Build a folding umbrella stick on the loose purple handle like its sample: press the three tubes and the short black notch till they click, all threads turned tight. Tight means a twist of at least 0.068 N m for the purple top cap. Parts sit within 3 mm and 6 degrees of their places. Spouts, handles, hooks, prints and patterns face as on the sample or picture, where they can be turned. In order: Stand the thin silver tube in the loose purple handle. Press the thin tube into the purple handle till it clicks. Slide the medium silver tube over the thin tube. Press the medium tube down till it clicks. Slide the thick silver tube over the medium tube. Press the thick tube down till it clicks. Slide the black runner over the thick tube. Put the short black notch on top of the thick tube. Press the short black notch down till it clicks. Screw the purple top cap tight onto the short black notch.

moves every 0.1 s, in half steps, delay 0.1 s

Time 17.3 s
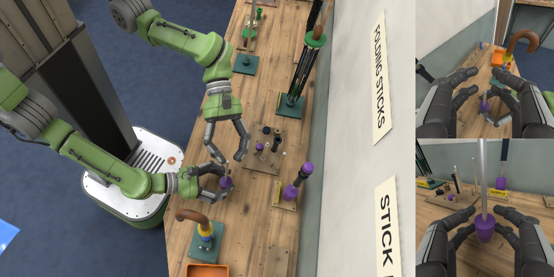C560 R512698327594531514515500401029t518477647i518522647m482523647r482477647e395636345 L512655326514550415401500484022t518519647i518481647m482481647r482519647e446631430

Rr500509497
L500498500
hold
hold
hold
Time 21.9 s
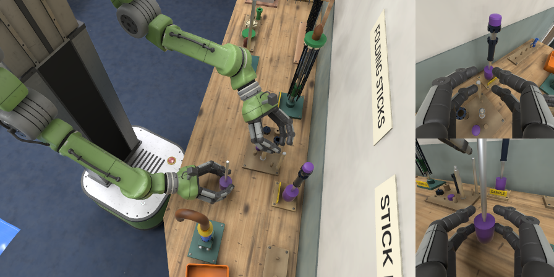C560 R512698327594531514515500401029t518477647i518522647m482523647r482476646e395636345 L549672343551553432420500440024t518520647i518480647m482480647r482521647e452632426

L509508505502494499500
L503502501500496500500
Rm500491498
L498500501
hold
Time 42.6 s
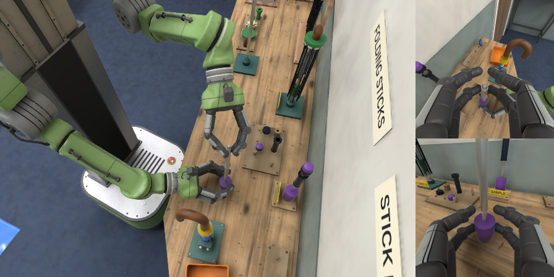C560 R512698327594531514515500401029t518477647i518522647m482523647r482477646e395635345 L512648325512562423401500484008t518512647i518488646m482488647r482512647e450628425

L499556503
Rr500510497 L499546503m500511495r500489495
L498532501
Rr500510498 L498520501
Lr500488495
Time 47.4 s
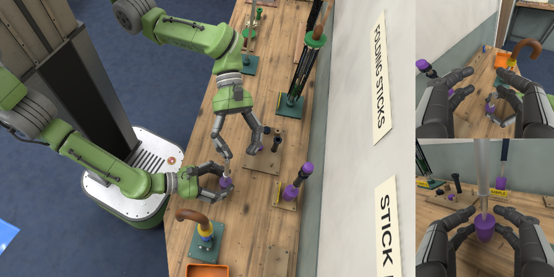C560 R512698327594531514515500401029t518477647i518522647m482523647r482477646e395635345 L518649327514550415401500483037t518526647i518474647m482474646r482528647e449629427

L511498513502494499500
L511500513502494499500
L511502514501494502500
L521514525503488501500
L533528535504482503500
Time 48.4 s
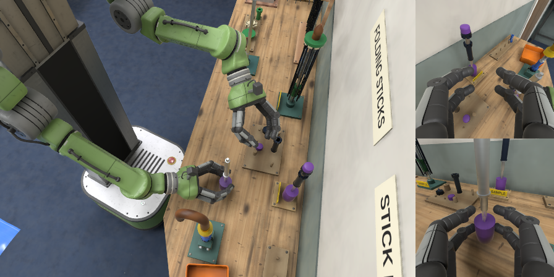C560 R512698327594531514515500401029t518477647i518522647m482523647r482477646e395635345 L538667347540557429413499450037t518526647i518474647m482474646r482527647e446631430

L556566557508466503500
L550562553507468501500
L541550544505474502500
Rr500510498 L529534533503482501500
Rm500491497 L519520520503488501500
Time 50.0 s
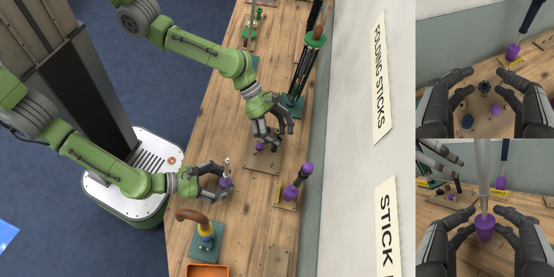C560 R512698327594531514515500401029t518477647i518522647m482523646r482477647e395635345 L553687357554562443428500431037t518526647i518474647m482474646r482527647e452632427

Rm500490498 L501508497
L500502500
hold
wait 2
Rr500509497 L498500501501502497500t500495500i500505500m500504500r500495500
hold
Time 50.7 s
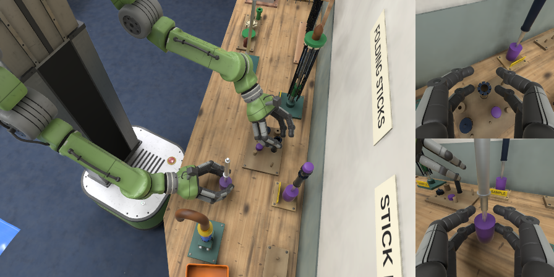C560 R512698327594531514515500401029t518477647i518522647m482523647r482477647e395635345 L553688357555562443428500431037t518526647i518474647m482474646r482526647e452633427

Rm500490497 L500498500500502500500t500495500i500505500m500504500r500495500
L500498500t500495500i500505500m500504500r500495500
Li500504500m500504500r500495500
Lt500499500i500501500m500501500r500499500
Rr500509498 Lt500496498i500505498m500505498r500495498
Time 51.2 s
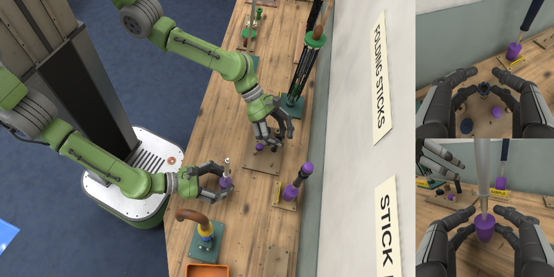C560 R512698327594531514515500401029t518477647i518522647m482523647r482477646e395635345 L553688357554562443427500432021t518518647i518481647m482479646r482519647e452633427

L498498501t500492497i500512496m500512496r500488496
L498488501500498500500t500488495i500517493m500518493r500482493
L498476501t500490496i500514494m500518493r500481493
L495466498t500507503i500491504m500502501r500500501
L488462494500504500500
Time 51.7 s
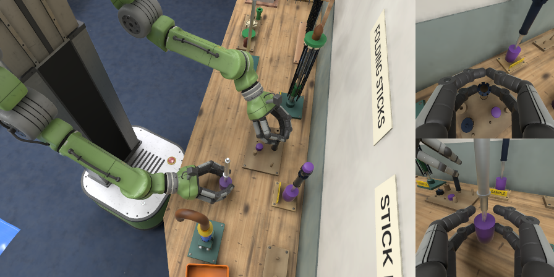C560 R512698327594531514515500401029t518477647i518522647m482523647r482477646e395635345 L553683356554562443428500431006t518512645i518490644m482480647r482519647e451632427

L479456484500510500500
Rr500510498 L467448474500514500500m500504500r500498500
Re502498499 L454434464500520500500r500497499e487500506
L445424460500526500500
L442418457500528500500m500504499r500496499
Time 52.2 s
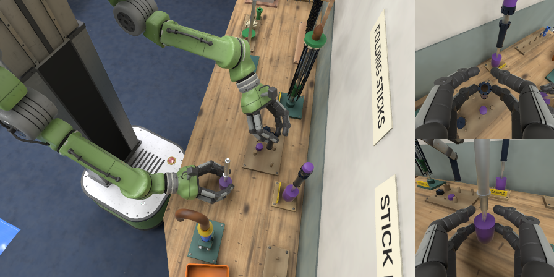C560 R512698327594531514515500401029t518477647i518522647m482523647r482477647e396635345 L542667348544562435417501444018t518517647i518483647m482481648r482520647e448631428

L441418455500528500500r500496499
L440416454498528501500m500505498
Rm500491497 L438418454498528501500r500495498
L440418454501528502500m500505498
L440420454501530502500m500505498r500494498
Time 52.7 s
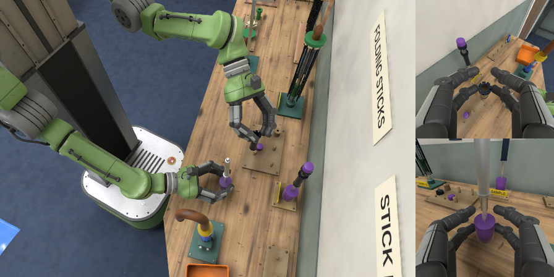C560 R512698327594531514515500401029t518477647i518522647m482523646r482477647e396635345 L525645336527562427406501466019t518517647i518483647m482481647r482519647e449628427

L443430456498528501500m500506498
Rm500491498 L449444463498522501500
L461462470500516500500r500494498
L473480480500512500500r500493498
L480494485m500507498
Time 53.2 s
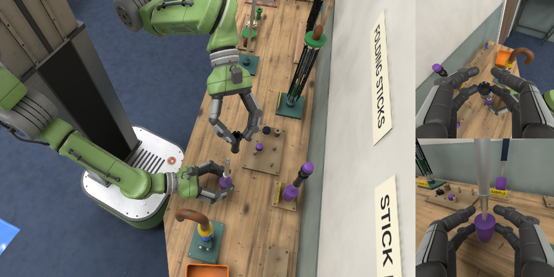C560 R512698327594531514515500401029t518477647i518522647m482523647r482477647e396635345 L514635328515562423402501481019t518517647i518483647m482481647r482519647e452625424

L486498489498506501500
Rr500509497 L487500491r500492498
L488504494500504500500
L491508495
L494512496500502500500m500508498
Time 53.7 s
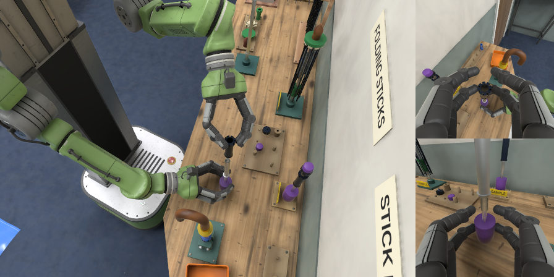C560 R512698327594531514515500401029t518477647i518522647m482523647r482477646e396635345 L512636325513562422401501484019t518517647i518483647m482481647r482519647e452625424

L497514499m500508497r500492497
Rm500490498 L498514501r500491497
L498510501m500509497
hold
Rm500490497 Lr500491497
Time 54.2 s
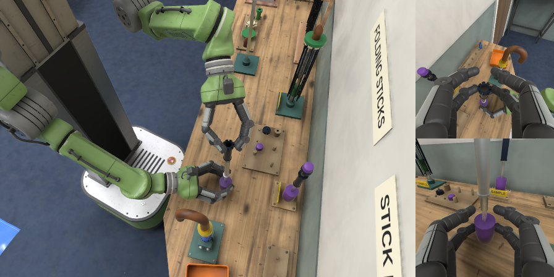C560 R512698327594531514515500401029t518477647i518522647m482523647r482477646e396635345 L511639325513562422401501485019t518517647i518483647m482481647r482519647e451626424

hold
Lr500490497
Lm500510497
L499500503
Rm500491497r500510498 L501502502
L501506502
L501510502m500511497r500489497
L499512503
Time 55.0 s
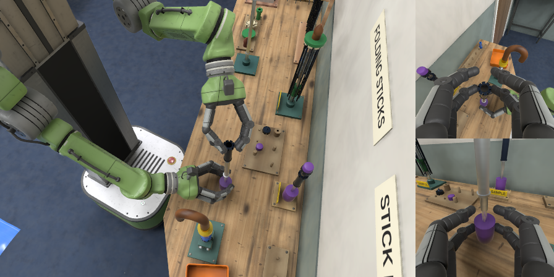C560 R512698327594531514515500401029t518477647i518522647m482523646r482477647e396635345 L512640325513562422401501485019t518517647i518483647m482481647r482519647e451626424

L499512503
L498512501r500489496
L498512501
L498510501m500512496
Lr500489496
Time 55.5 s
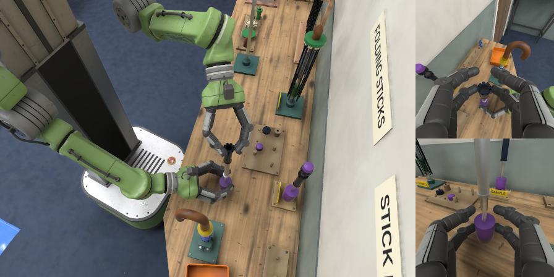C560 R512698327594531514515500401029t518477647i518522647m482523646r482477647e396635345 L512644325513562422401501485019t518517647i518483647m482481647r482518647e450627425

L498502501
Rm500491498
Lr500488496
Lm500513495
hold
hold
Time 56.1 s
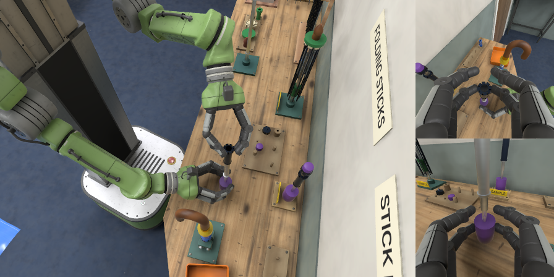C560 R512698327594531514515500401029t518477647i518522647m482523647r482477647e396635345 L512644325513562422401501485019t518517647i518483647m482481647r482518647e450627425

L500506500m500513495
L500516500r500488495
L498530501
L498544501m500513495r500487495
L498554501
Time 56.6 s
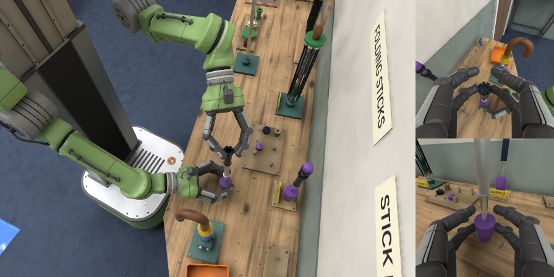C560 R512698327594531514515500401029t518477647i518522647m482523647r482477647e396635345 L512650325512562422401501485019t518517647i518483647m482482647r482519647e450628426

Rr500509497 L499560503
L501554502502500499500m500514495
Rm500490497 L500548500r500486495
L498532501
L496520502
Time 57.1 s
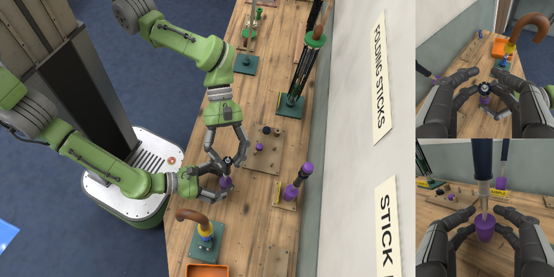C560 R512698327594531514515500401029t518477647i518522647m482523647r482477646e396635345 L512663325512563423401501485019t518517647i518483647m482482647r482519647e449630427

L498508501
hold
Lr500485495
hold
Lt500503500i500497500m500511496r500488496
Lt500509500i500491500m500505497r500494497
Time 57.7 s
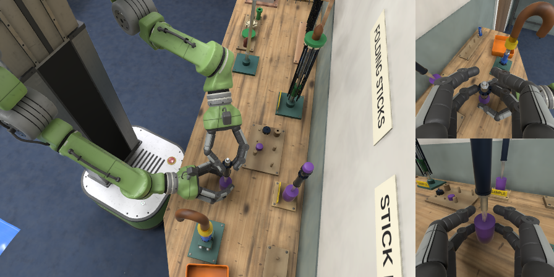C560 R512698327594531514515500401029t518477647i518522647m482523646r482477646e396635345 L512665325513562423401501485020t518518647i518482647m482482647r482519647e448630427

L498498501500502500500m500503497r500496497
Lm500502497r500497497
Rr500510498 Lm500502498r500498498
Rm500491498 Lm500501499r500500499
L499498503m500500499r500501499
L499488503m500499500r500502500
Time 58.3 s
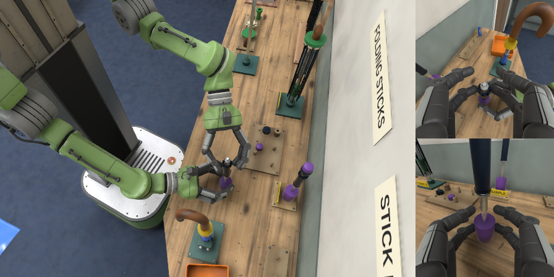C560 R512698327594531514515500401029t518477647i518522647m482523647r482477647e396635345 L512664325512563423401501486036t518526647i518474647m482480644r482520644e449630427

L498476501500498500500m500498501r500503501
L498462501m500496502r500504502
L498454501m500495502r500504502
L501454502r500503501
Re502498499 L502460504500498500500e505502496
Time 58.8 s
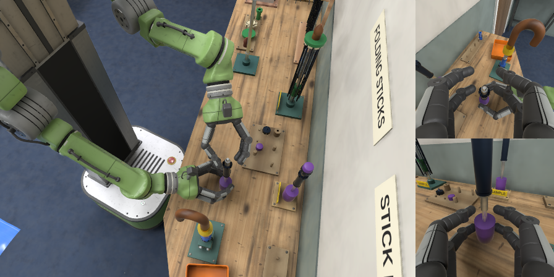C560 R512698327594531514515500401029t518477647i518522647m482523647r482477647e396635345 L512655325513563423401501485036t518526647i518474647m482475647r482525646e449628426

L506468508
L508476512497496499500r500501500
L508484512497496499500
L507490510500496500500
L507494510500496500500
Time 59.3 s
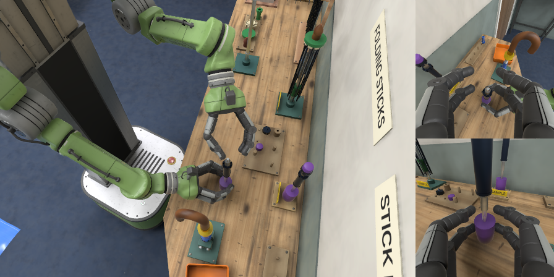C560 R512698327594531514515500401029t518477647i518522647m482523647r482477647e396635345 L514649328515562423402501481036t518526647i518474647m482474647r482526647e449629426

L510500515500494500500
Rm500490497 L518510527497488499500
Rr500509497 L524522540497484499500
L531540554497480499500
L538554564496476497500
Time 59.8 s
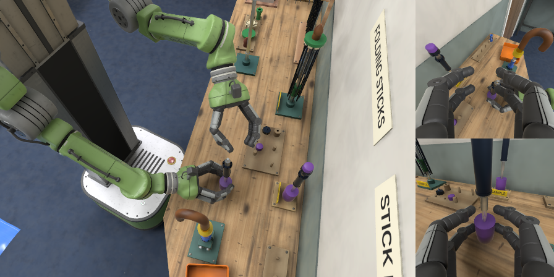C560 R512698327594531514515500401029t518477647i518522647m482523647r482477646e396635345 L521656338526560425405501468036t518526647i518474647m482474647r482526647e445630430

L540564569496474497500
L540568569496472497500
L540570569496472497500
L539568568496472497500
L539570568496472497500
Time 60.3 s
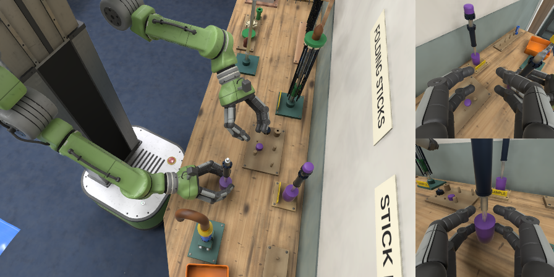C560 R512698327594531514515500401029t518477647i518522647m482523647r482477646e396635345 L533673356545557431416501446036t518526647i518474647m482474647r482526647e437632435

L539570568496474497500
L540570569496474497500
L539566568496472497500
L536560560496474497500
L528552549499480498500
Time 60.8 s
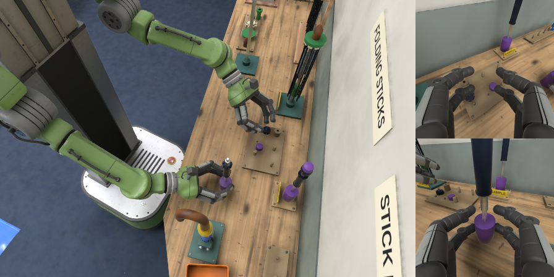C560 R512698327594531514515500401029t518477647i518522647m482523647r482477646e396635345 L544691373560554441430500429036t518526647i518474647m482474647r482526647e436634434

Rr500509498 L518534533499486498500
L510520522499490498500
L505510511
hold
L501500502
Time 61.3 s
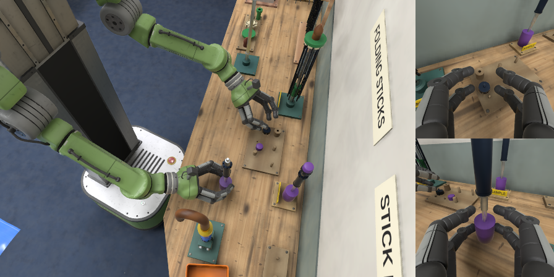C560 R512698327594531514515500401029t518477647i518522647m482523647r482477647e396635345 L546695377564553444434500425036t518526647i518474647m482474647r482526647e437635433

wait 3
L501504497
L504512494
L506520490
L510526489
L509524491
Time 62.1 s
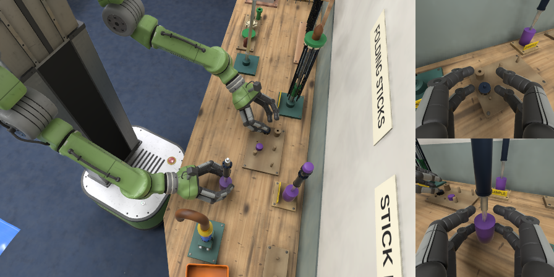C560 R512698327594531514515500401029t518477647i518522647m482523647r482477647e396635345 L548699375564553444434500425036t518526647i518474647m482474647r482526647e440636432

L505516496
Rr500510498 L501508497
hold
hold
hold
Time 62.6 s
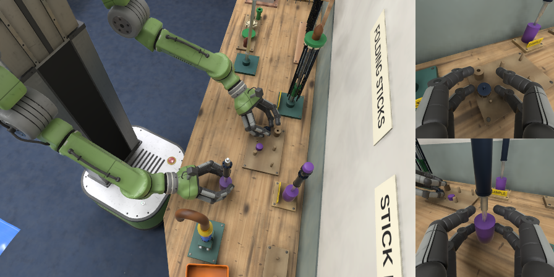C560 R512698327594531514515500401029t518477647i518522647m482523647r482477647e396635345 L549701375564553444434500425036t518526647i518474647m482474647r482526647e442636432

L499500503t500495500i500505500m500505500r500495500
L499500503500502500500
Lt500495500i500505500m500505500r500495500
Rr500510497 Lt500496500i500505500m500505500r500495500
Rm500490498 Lt500497499i500505498m500506498r500495498
Lt500494498i500510497m500511497r500490497
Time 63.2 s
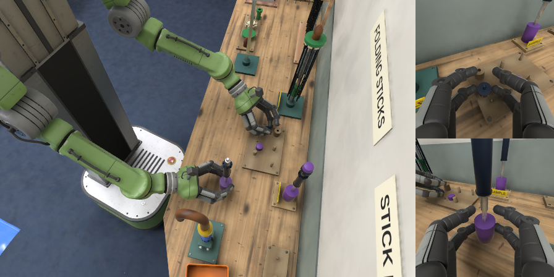C560 R512698327594531514515500401029t518477647i518522647m482523647r482477647e396635345 L549701375563553443433500425020t518518646i518482646m482480647r482520646e442636432

Rr500509497 Lt500492497i500512495m500514495r500487495
L498498501t500494498i500509497
Rm500490497 L498488501r500488496
L498478501500498500500t500506503i500491504m500501500r500499501
L498470496
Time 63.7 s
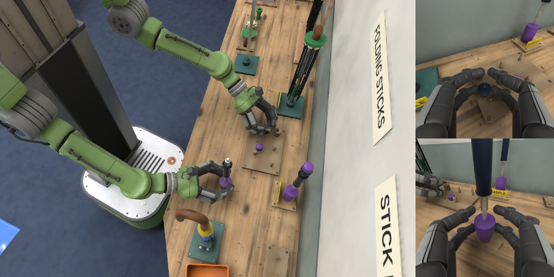C560 R512698327594531514515500401029t518477647i518522647m482523647r482477646e396635345 L549699375563553444434500425007t518513644i518491643m482481646r482520646e441636432

L494468492500502500500m500501501r500498501
L490464483500508500500i500496501
L480462472500512500500m500503500r500496500
L472450456500518500500r500496499
L461438443500522500500m500504499
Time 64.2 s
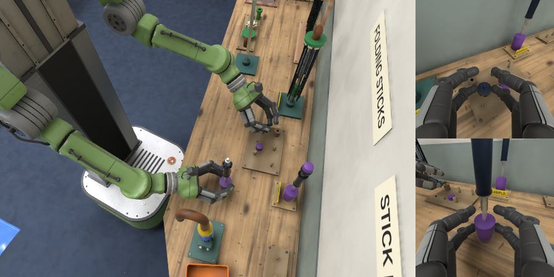C560 R512698327594531514515500401029t518477647i518522647m482523647r482477646e396635345 L544689369559553439428500431020t518518647i518482646m482480648r482520648e438634433

L458432436500526500500r500496498
L456428432500528500500m500505498r500496498
L456426432500530500500r500496498
L454428433498530501500m500505498r500495498
L455426431498530501500m500505498
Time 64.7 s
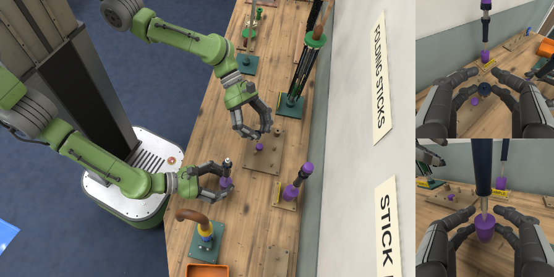C560 R512698327594531514515500401029t518477647i518522647m482523647r482477646e396635345 L532671351542554427413500450020t518518647i518482646m482480647r482520647e439632434

L455426431498530501500
L454426431498530501500m500506498
L454430431498528501500r500494499
Rm500491497 L456436437500526500500
L460448446500524500500m500506498
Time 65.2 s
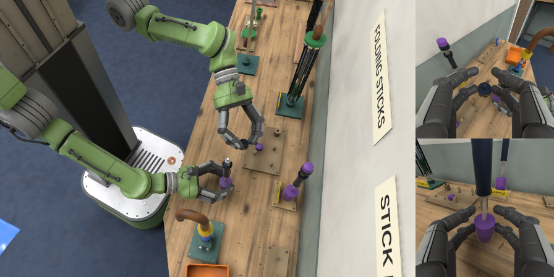C560 R512698327594531514515500401029t518477647i518522647m482523647r482477646e396635345 L519651332522554418403500475020t518518647i518482646m482481647r482519647e445630430

L468464462498518501500m500507498
L478480477498512501500r500493498
L483492488
L485498492500504500500r500493497
L488502494500504500500m500507498
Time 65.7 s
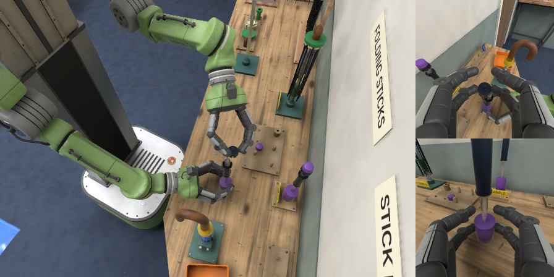C560 R512698327594531514515500401029t518477647i518522647m482523646r482477646e396635345 L514648326515554417402500482020t518518647i518482646m482481647r482519647e447629428

L488504494500504500500r500493497
Rr500510498 L491508495m500508498
L493512499500502500500r500492498
L496514502
L498514501
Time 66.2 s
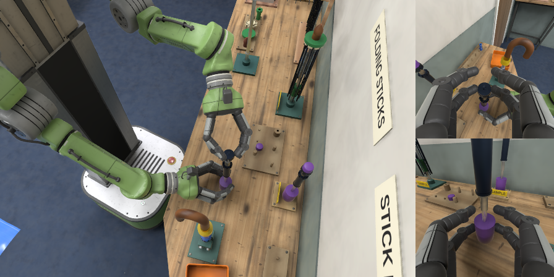C560 R512698327594531514515500401029t518477647i518522647m482523646r482477647e396635345 L512651326513554417401500484020t518518647i518482646m482481647r482519647e447629428

L500508500
Lm500509498
L498500501
Lr500491497
Lm500509497
hold
